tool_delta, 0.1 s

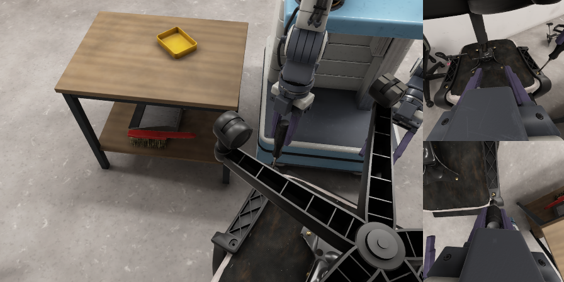R 158 627 467, -4 99 -12, -73 6 68, 27. L 369 637 410, -55 42 -72, -79 0 61, 50. Camera 1288, -1 81 59, 100 1 0

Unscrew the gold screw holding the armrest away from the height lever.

R499499502500500500473 L500500500
